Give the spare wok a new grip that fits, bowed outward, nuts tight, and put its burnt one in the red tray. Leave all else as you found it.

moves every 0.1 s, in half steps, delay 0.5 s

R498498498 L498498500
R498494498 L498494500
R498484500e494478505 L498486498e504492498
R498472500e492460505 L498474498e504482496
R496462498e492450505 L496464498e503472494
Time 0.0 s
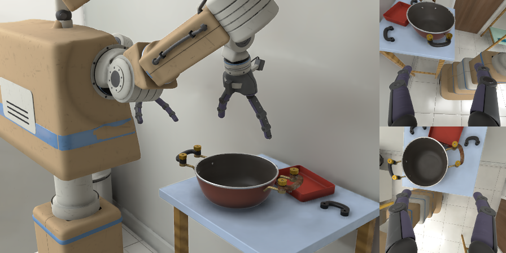C520 R531595518514595527568511427126t500426646i500574647e519520444 L472623609542566438429481432126t500575646i500426647e391585656

R496454498e492446503 L496454498e506464495
R498446500e490444503 L498444500e508458497
R498448500e492448503 L498448500e506458497
R498452498e494450503 L498454498e504460498
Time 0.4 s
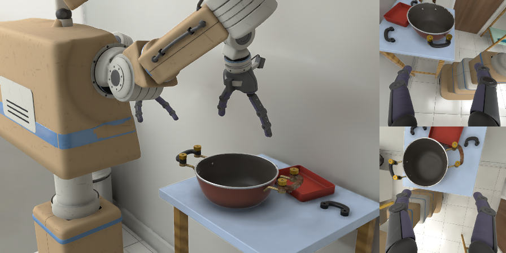C520 R531592518514595527568511427126t500426646i500574647e518516444 L473620609542566438429481432126t500575646i500426647e391583655

R498456498e496452502 L498456498e504462498
R498456498e496452504 L498454500e504460498
R496458498e500454504 L498458500e504462498
R496458500e500454504 L498460498e504462498
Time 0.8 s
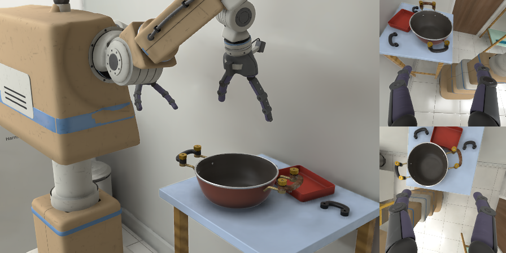C520 R531582518514595527568511427126t500426646i500574647e515504444 L472610609542566438429481432126t500575646i500426647e392575655

R498456500e498452504 L498456498e504460498
R498456498e498454504 L498456498e504460498
R496456498e498454504 L498456498e504460498
R496458498e500456504 L496458498e502462498
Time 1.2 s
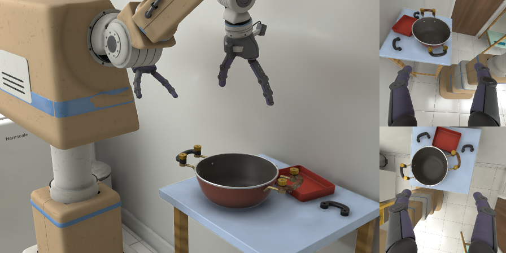C520 R531573517514595527568511427126t500426646i500574647e514494444 L472601609542566438429481432126t500575646i500426647e392567654

R498456498e500454504 L496456500e502462498
R498454500e498452504 L498454500e504458498
R498456500e499452506 L498456498e504460498
R498458498e498454504 L498458498e504462498
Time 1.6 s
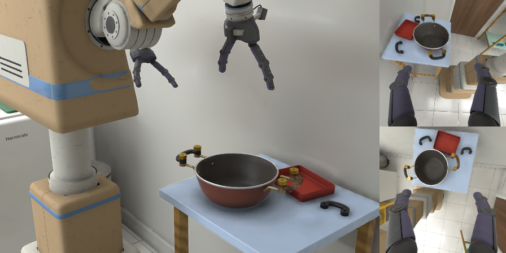C520 R531564518514595527568511427126t500426646i500574647e514484445 L473592609542566438429481432126t500575646i500426647e392558654

R496462498e501456506 L498462498e502464498
R496472498e505460508 L498472500e502470496
R498482500e505474508 L496484500e502482496
Re502490504
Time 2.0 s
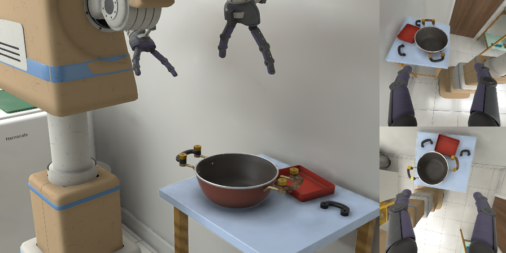C520 R531555518514595527568511427126t500426646i500574647e513474445 L472583609542566438429481432126t500575646i500426647e393550653

L498496498
hold
hold
hold
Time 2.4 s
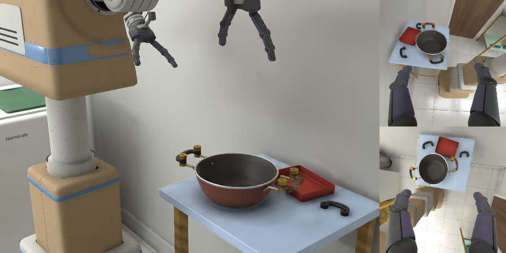C520 R531549517514595527568511427126t500426646i500574647e513467445 L473577609542566438429481432126t500575646i500426647e393544653

hold
R498496502504502500500
R501496510508506501500
R505496516514510501500
R510494523520514502500e517528486
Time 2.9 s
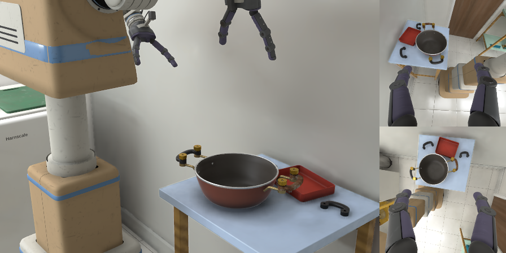C520 R531549518514595527568511427126t500426646i500574647e513466446 L473577609542566438429481432126t500575646i500426647e393544653

R513492529524518504500e521540482
R517490535531524505500e522548480
R521488538537528507500e522558476
R526484542541534509500e524564474
R532480541545538512500e524578474
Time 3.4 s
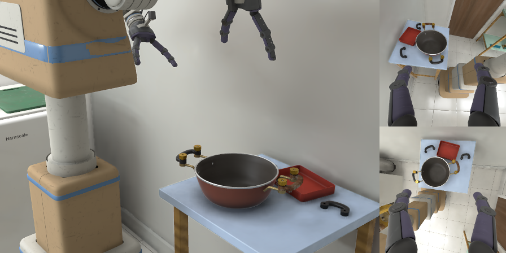C520 R532549521515593534564517425126t500426646i500574647e515470443 L473577609542566438429481432126t500575646i500426647e393544653

R537474539552544518500
R543472532556550521500
R550470526558554525500
R558472515563558531500
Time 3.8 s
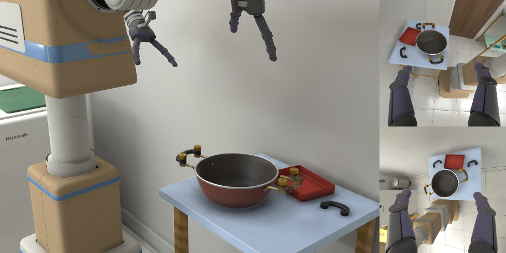C520 R537547529519583552547538421126t500426646i500574647e520482438 L473577609542566438429481432126t500575646i500426647e393544653

R562476501565560535500e493630489
R567484486568566538500e482626496
R570494470568570544500e472624502
R566506456568570548500e463624513
